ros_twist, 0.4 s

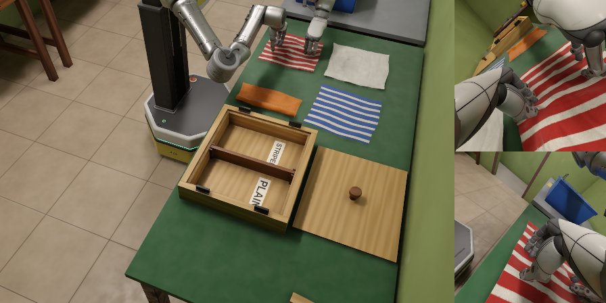R 456 3 16, 0 3 -100, -1 100 3, 35, tips 12 11 134, 25 66 135, 7 59 136, -11 55 131. L 613 0 17, 1 -2 -100, 0 100 -2, 6, tips 16 -33 135, 25 -55 136, 7 -55 136, -11 -55 132. Base. Camera 800 -1476 1064, -23 59 -77, 93 37 1

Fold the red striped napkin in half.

right_twist: {linear: {x: 0.000, y: 0.000, z: 0.000}, angular: {x: 0.00, y: 0.00, z: 0.00}}
right_gripper: {position: 0.010}
right_thumb: {thumb_x: 0.003, thumb_y: 0.031, thumb_z: -0.003}
right_index: {index_x: -0.001, index_y: -0.020, index_z: -0.005}
right_middle: {middle_x: 0.000, middle_y: -0.016, middle_z: -0.001}
right_ring: {ring_x: 0.000, ring_y: -0.007, ring_z: 0.002}
left_twist: {linear: {x: 0.000, y: 0.000, z: 0.000}, angular: {x: 0.00, y: 0.00, z: 0.00}}
left_gripper: {position: 0.000}
left_thumb: {thumb_x: 0.004, thumb_y: -0.020, thumb_z: 0.001}
left_index: {index_x: 0.000, index_y: 0.006, index_z: -0.002}
left_middle: {middle_x: 0.000, middle_y: 0.004, middle_z: 0.000}
left_ring: {ring_x: 0.000, ring_y: 0.004, ring_z: 0.000}
cmd_vel: {linear: {x: 0.000, y: 0.000}, angular: {z: 0.000}}
